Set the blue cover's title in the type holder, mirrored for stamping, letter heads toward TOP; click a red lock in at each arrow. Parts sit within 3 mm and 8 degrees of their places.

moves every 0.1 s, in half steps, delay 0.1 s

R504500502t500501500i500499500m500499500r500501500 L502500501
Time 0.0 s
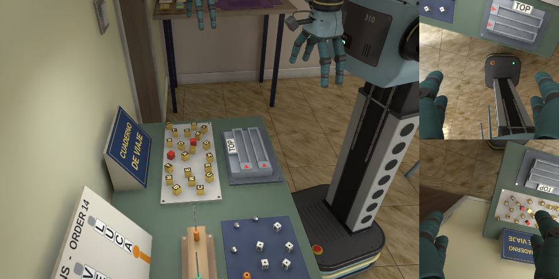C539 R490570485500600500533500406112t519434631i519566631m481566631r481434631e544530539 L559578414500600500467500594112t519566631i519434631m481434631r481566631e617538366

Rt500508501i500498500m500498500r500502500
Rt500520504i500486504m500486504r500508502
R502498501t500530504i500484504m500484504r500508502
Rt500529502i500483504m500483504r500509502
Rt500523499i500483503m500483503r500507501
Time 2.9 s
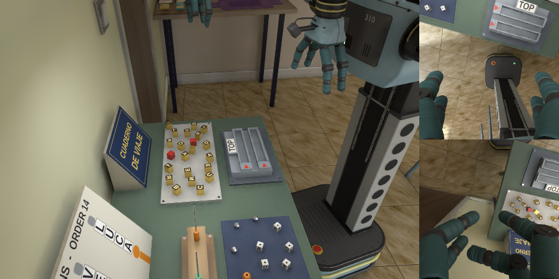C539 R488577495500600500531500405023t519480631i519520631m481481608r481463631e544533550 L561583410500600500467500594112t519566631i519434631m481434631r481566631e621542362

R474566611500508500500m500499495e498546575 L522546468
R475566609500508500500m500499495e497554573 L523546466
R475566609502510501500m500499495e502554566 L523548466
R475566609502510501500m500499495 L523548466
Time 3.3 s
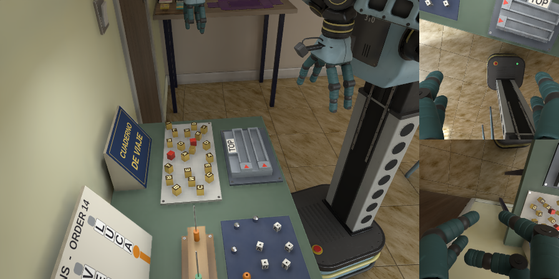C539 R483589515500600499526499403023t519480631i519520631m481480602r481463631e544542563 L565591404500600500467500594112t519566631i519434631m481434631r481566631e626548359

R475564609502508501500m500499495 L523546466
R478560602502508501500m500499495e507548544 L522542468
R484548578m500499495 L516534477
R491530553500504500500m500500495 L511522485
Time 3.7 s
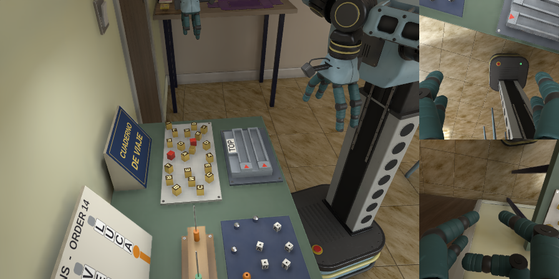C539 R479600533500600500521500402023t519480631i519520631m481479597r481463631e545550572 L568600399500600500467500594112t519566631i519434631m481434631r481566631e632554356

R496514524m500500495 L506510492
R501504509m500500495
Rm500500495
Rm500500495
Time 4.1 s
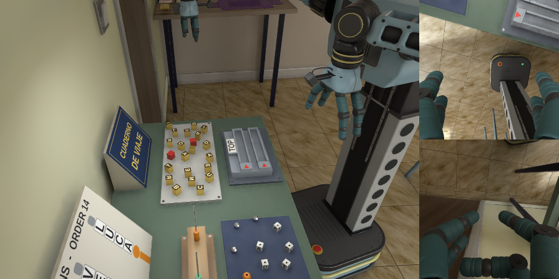C539 R477603538500600499520499402023t519480631i519520631m481478591r481463631e546551573 L569602397500600500467500594112t519566631i519434631m481434631r481566631e633555356

Rm500500495
Rm500500496
hold
hold
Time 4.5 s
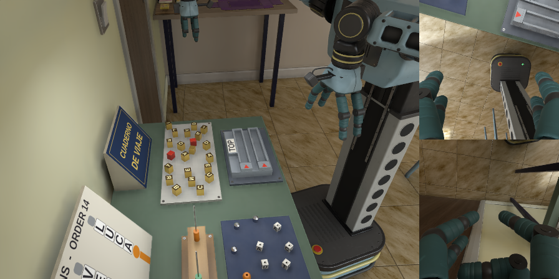C539 R477603538500600500520500402023t519480631i519520631m481478585r481463631e546551573 L569602397500600500467500594112t519566631i519434631m481434631r481566631e633555356

R503498499 L504498500
hold
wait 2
Rr500510500
Rr500509501
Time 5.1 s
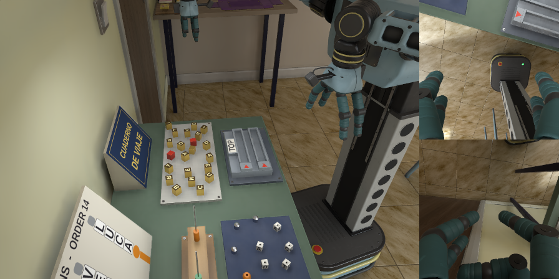C539 R477603538500600500520500402023t519480631i519520631m481478585r481464631e546551573 L569602397500600500467500594112t519566631i519434631m481434631r481566631e633555356

Rr500516498
Rr500515497
Rr500515496
Rr500515495
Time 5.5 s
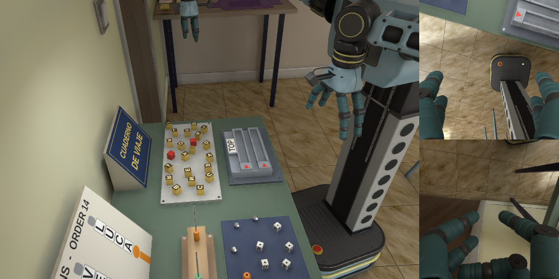C539 R477603538500600500520500402023t519480631i519520631m481478585r481482629e546551573 L569602397500600500467500594112t519566631i519434631m481434631r481566631e633555356

Rr500514494
Rr500514494
Rr500513493
Rr500513492
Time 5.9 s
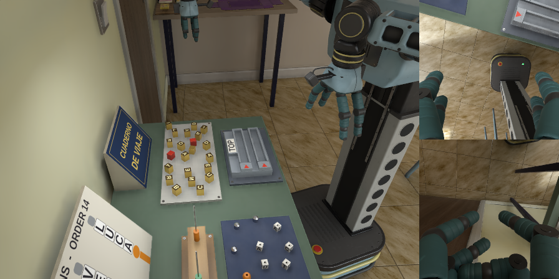C539 R477603538500600500520500402023t519480631i519520631m481479584r481497623e546551573 L569602397500600500467500594112t519566631i519434631m481434631r481566631e633555356

Rr500512492
Rr500512491
Rm500500501r500511491
Rr500511490
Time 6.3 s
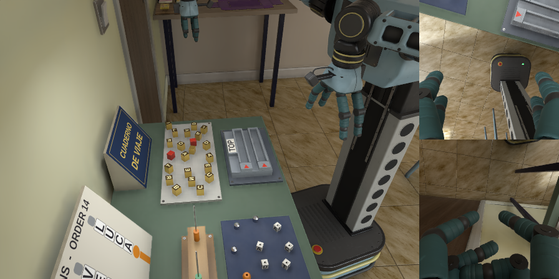C539 R477603538500600500520500402023t519480631i519520631m481480583r481505616e546551573 L569602397500600500467500594112t519566631i519434631m481434631r481566631e633555356

Rr500511490 B502505499
Rr500510490 B506514497
Rr500510490 B511525495
R503496488502500501500r500509490 B515534493
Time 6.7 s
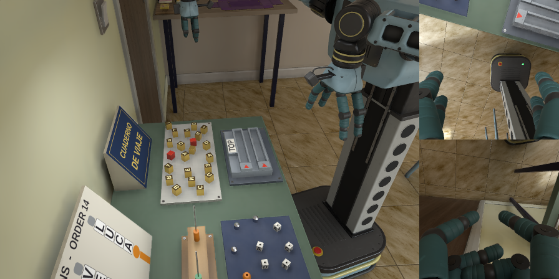C539 R477603535500600499519499402023t519480631i519520631m481481582r481510611e546551568 L568601394500600500468500595112t519566631i519434631m481434631r481566631e632555350

Rr500509489 B519543492
R502498494 B522550490
Rr500509489 B525556489
B527560488
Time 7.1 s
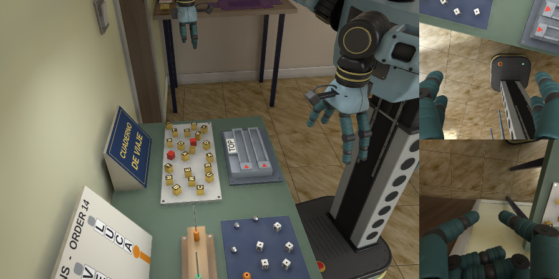C539 R477603516500600500517500401023t519480631i519520631m481481582r481511608e546551549 L564602372500600500470500595112t519566631i519434631m481434631r481566631e626555329

Rr500508489 B528563488
L503500499 B528564488
Rr500508489 B528564488
B527561488
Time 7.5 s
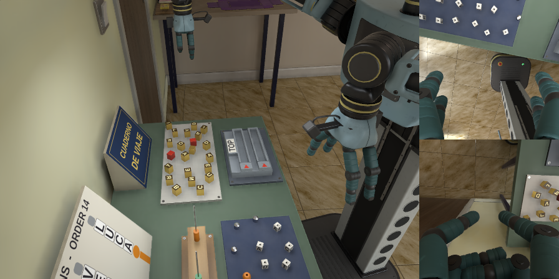C539 R476603492500600500513500401023t519480631i519520631m481481581r481512606e546551523 L557602346500600500473500596112t519566631i519434631m481434631r481566631e618555300

Rr500508489 B525557488
B522551490
B519544491
B516536493
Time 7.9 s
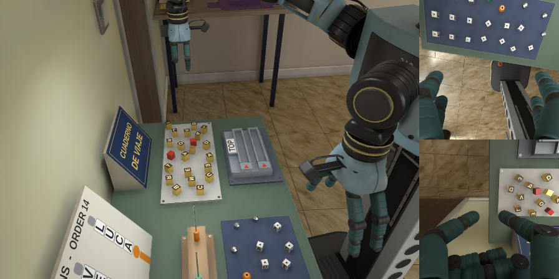C539 R474603473500600500510500401023t519480631i519520631m481481581r481512606e546551502 L551602324500600500476500597112t519566631i519434631m481434631r481566631e611555277

B512527495
B507516497
B503506498
hold
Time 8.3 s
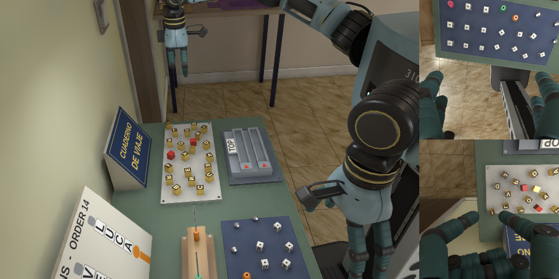C539 R473603466500600500509500400023t519480631i519520631m481481581r481512606e545551495 L549602316500600501477499597112t519566631i519434631m481434631r481566631e608555269

hold
hold
hold
hold
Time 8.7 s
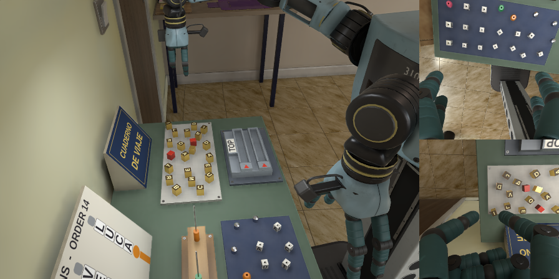C539 R473603468500600500509500400023t519480631i519520631m481481581r481512606e545551495 L549601318500600500478500597112t519566631i519434631m481434631r481566631e608555269

hold
hold
hold
hold
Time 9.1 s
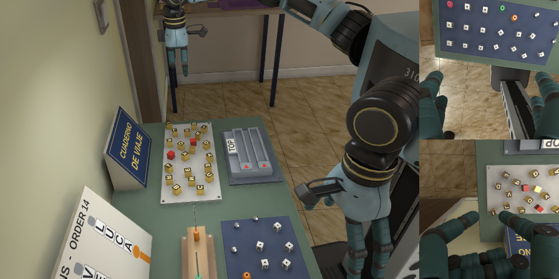C539 R473603467500600500509500400023t519480631i519520631m481481581r481512606e545551495 L549602318500600500478500597112t519566631i519434631m481434631r481566631e608555269

hold
R503498497
R505496485500492500500
R508496465500482500500
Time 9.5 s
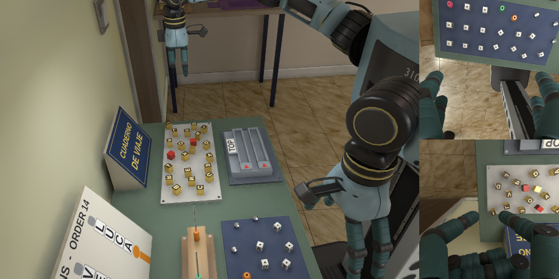C539 R473603467500600500510500400023t519480631i519520631m481481581r481512606e545551494 L549602317500600500478500597112t519566631i519434631m481434631r481566631e608555269

R514496425500462500500
R521502387500444500500
R525516359500430500500
R528534350500424500500
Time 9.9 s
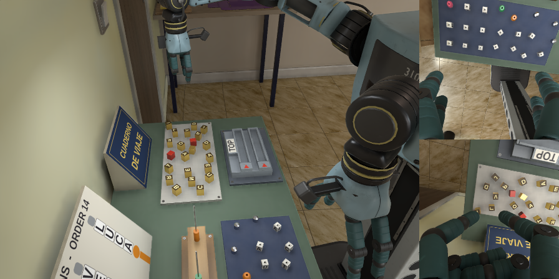C539 R476604450500600500538500407023t519480631i519520631m481481581r481512606e542550490 L549602318500600500478500597112t519566631i519434631m481434631r481566631e608555269

R531558348500422500500r500508489e458502437
R533576349498422499500e455508428
R532592351498422499500
R534602352498424499500
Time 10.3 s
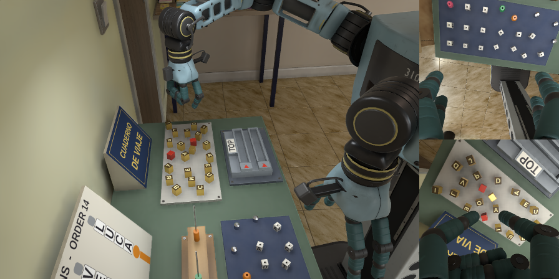C539 R481616424500600501576501435023t519480631i519520631m481481581r481512605e534551478 L549602317500600500478500597112t519566631i519434631m481434631r481566631e608555269

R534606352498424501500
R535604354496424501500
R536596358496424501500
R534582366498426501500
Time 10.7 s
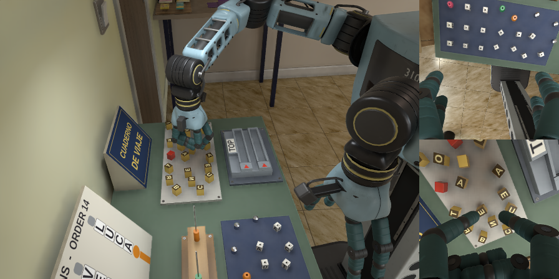C539 R487634398501600501597500475023t519480631i519520631m481481581r481512605e526559460 L549602317500600500478500597112t519566631i519434631m481434631r481566631e608555269

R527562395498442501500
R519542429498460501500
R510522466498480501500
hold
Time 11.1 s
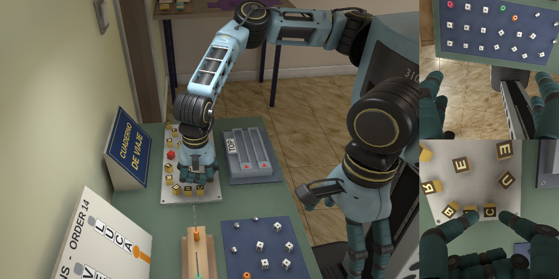C539 R490643383500600500600499503023t519480631i519520631m481481581r481512605e525565447 L549602317500600500478500597112t519566631i519434631m481434631r481566631e608555269

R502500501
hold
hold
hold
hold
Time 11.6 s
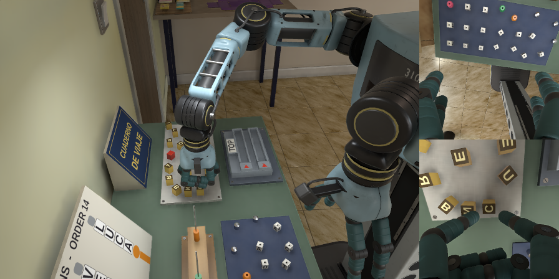C539 R490643382500600500600500504023t519480631i519520631m481481581r481512605e525565447 L549602317500600500478500597112t519566631i519434631m481434631r481566631e608555269

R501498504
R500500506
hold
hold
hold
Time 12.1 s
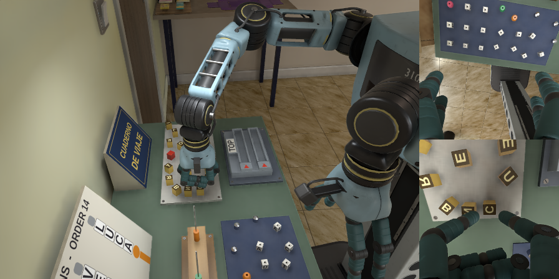C539 R490643383500600500600500504023t519480631i519520631m481481581r481512605e525565448 L549602317500600500478500597112t519566631i519434631m481434631r481566631e608555269

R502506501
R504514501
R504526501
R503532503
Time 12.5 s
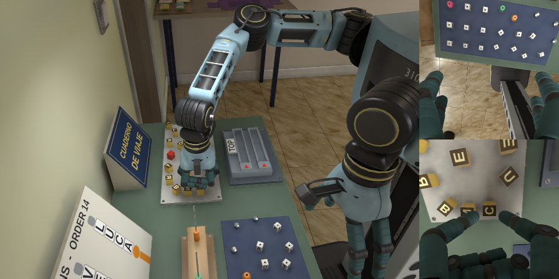C539 R490645383500600500600500504023t519480631i519520631m481481581r481512605e525566447 L549602317500600500478500597112t519566631i519434631m481434631r481566631e608555269

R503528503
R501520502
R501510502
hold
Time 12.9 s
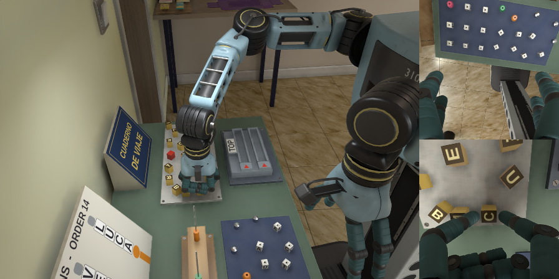C539 R490649383500600500600500504023t519480631i519520631m481481581r481512605e525568447 L549602317500600500478500597112t519566631i519434631m481434631r481566631e608555269

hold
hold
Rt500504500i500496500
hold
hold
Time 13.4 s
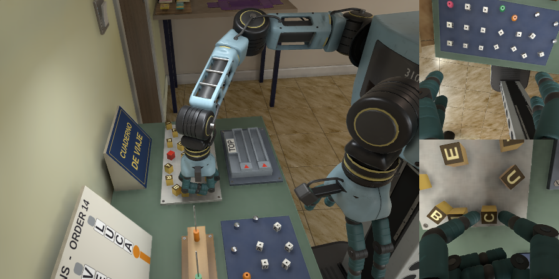C539 R490649383500600500600500504018t519483631i519517631m481481581r481512605e525568447 L549602317500600500478500597112t519566631i519434631m481434631r481566631e608555269

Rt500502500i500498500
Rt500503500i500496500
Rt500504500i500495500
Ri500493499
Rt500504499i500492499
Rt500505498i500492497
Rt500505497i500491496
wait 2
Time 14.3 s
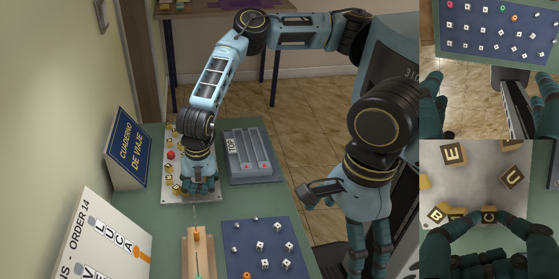C539 R490649383500600500600500504015t519484631i519516632m481481581r481512605e525568447 L549602317500600500478500597112t519566631i519434631m481434631r481566631e608555269

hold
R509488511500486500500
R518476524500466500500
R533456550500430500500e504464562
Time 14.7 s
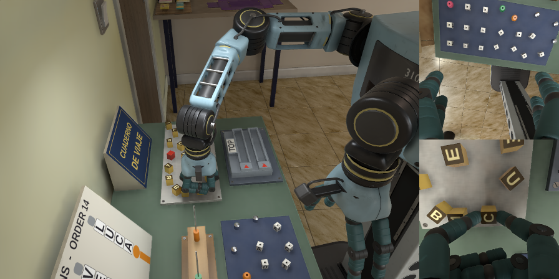C539 R491648384500600500599500512015t519484631i519515631m481481581r481512605e525567449 L549602317500600500478500597112t519566631i519434631m481434631r481566631e608555269

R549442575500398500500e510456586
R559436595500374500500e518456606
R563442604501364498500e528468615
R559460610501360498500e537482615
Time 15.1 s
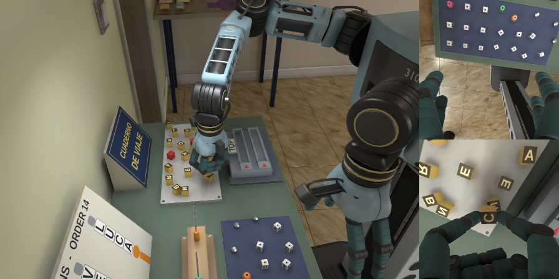C539 R500638398499600500570501571015t519484631i519515631m481481581r481512605e528559466 L549602317500600500478500597112t519566631i519434631m481434631r481566631e608555269

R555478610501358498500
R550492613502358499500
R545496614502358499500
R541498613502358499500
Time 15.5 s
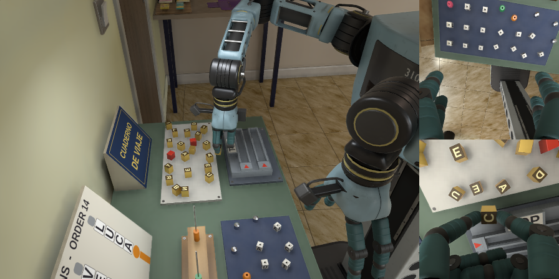C539 R509635417499600499493501600015t519484631i519515631m481481581r481512605e536560487 L549602317500600500478500597112t519566631i519434631m481434631r481566631e608555269

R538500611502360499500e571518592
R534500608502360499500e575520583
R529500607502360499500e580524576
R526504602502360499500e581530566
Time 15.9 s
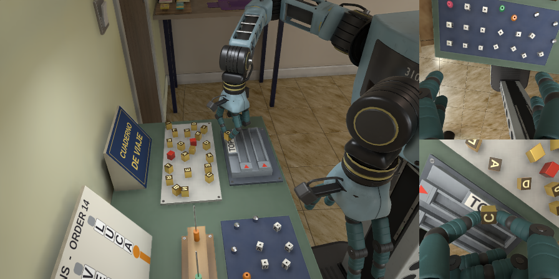C539 R515635436499600499420500561015t519484631i519515631m481481581r481512605e550564503 L549602317500600500478500597112t519566631i519434631m481434631r481566631e608555269

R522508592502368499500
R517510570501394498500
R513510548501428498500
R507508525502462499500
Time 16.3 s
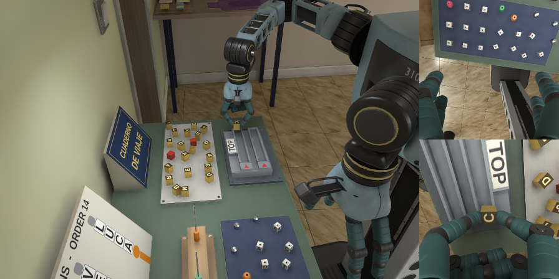C539 R518637449500600499400500498015t519484631i519515631m481481581r481512605e562569511 L549601318500600500478500597112t519566631i519434631m481434631r481566631e608555269

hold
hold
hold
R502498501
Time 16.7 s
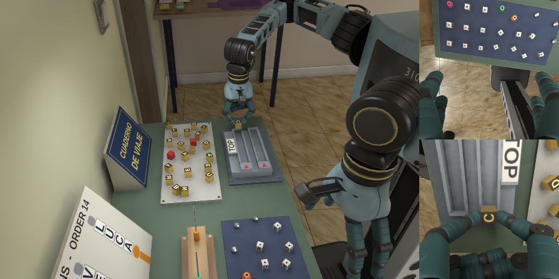C539 R518637451500600500400500491015t519484631i519515631m481481581r481512605e562569511 L549602317500600500478500597112t519566631i519434631m481434631r481566631e608555269

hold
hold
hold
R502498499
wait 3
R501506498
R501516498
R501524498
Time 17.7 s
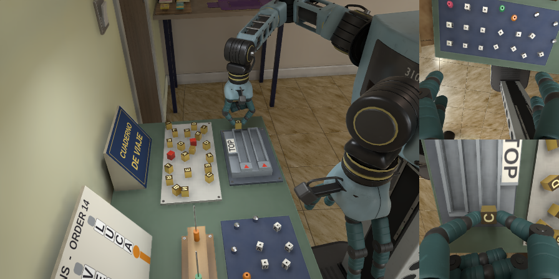C539 R518639450500600501400501491015t519484631i519515631m481481581r481512605e562569511 L549602317500600500478500597112t519566631i519434631m481434631r481566631e608555269

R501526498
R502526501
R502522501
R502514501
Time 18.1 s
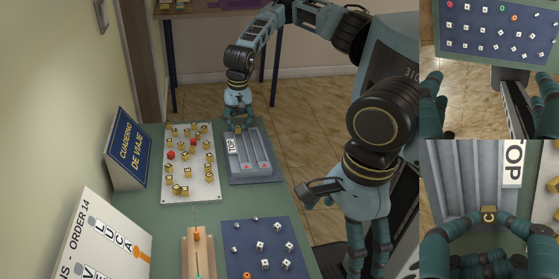C539 R518643450500600501400500491015t519484631i519515631m481481581r481512605e561569510 L549602317500600500478500597112t519566631i519434631m481434631r481566631e608555269

hold
hold
hold
Rt500495500i500507500
Rt500492499i500508499
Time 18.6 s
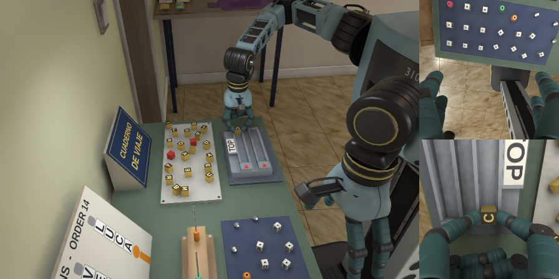C539 R518644450500600500400500491017t519483631i519516631m481481581r481512605e561570510 L549602317500600500478500597112t519566631i519434631m481434631r481566631e608555269

Rt500491499i500508499
Rt500497500i500504500
Rt500502501i500499500
Rt500504501i500497501
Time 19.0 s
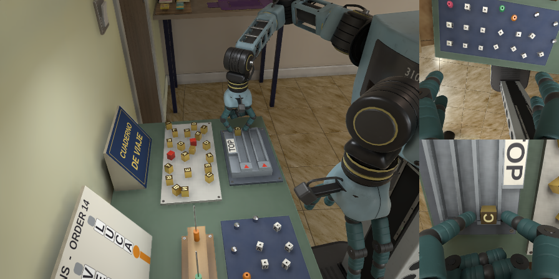C539 R518644450500600500400500491030t519477630i519523631m481481581r481512605e561570510 L549602317500600500478500597112t519566631i519434631m481434631r481566631e608555269

hold
hold
Rt500501500
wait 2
R502488499500502500500
R502478494500508500500
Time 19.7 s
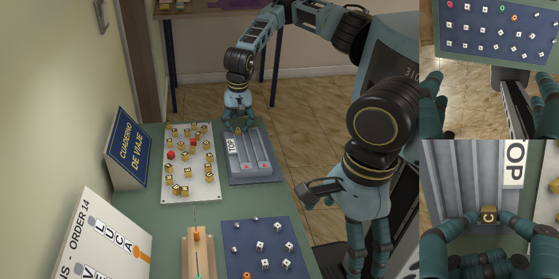C539 R518644450500600500400500491023t519480631i519520631m481481581r481512605e561570510 L549602317500600500478500597112t519566631i519434631m481434631r481566631e608555269

R497466476500536500500
R490462455500566500500
R485468431499598502500
R482480415499618502500
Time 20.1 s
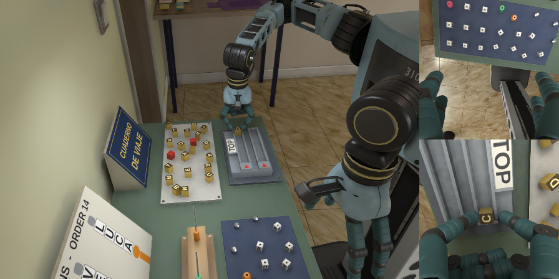C539 R517639445500600500401500516023t519480631i519520631m481481581r481512605e555567507 L549601318500600500478500597112t519566631i519434631m481434631r481566631e608555269

R479492404500630500500e419470430
R477498397500634500500e417474421
R473498396499636502500e422476412
R471500393499634502500e429482408
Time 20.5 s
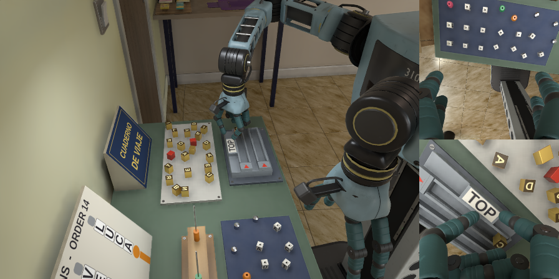C539 R512637429501600501441500580023t519480631i519520631m481481581r481512605e541563494 L549602317500600500478500597112t519566631i519434631m481434631r481566631e608555269

R466500392499634504500e436488401
R462504390499634502500e442492395
R457518393499634502500
R457532399499626502500
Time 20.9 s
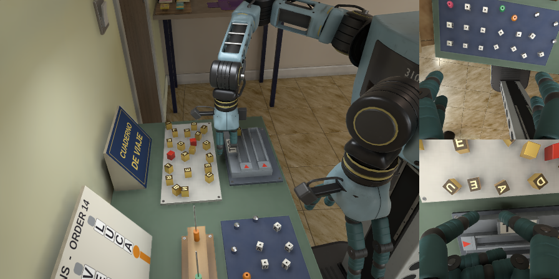C539 R506638410501600501517499598023t519480631i519520631m481481581r481512605e530561476 L549602317500600500478500597112t519566631i519434631m481434631r481566631e608555269

R465538423499600504500
R476536447499568504500
R487524475497536503500
hold
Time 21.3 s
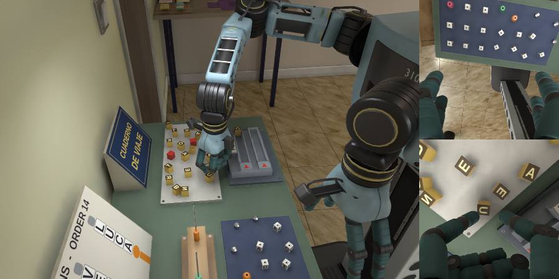C539 R500644396501600501568499574023t519480631i519520631m481481581r481512605e526564463 L549602317500600500478500597112t519566631i519434631m481434631r481566631e608555269

hold
hold
R501500502500500500500
hold
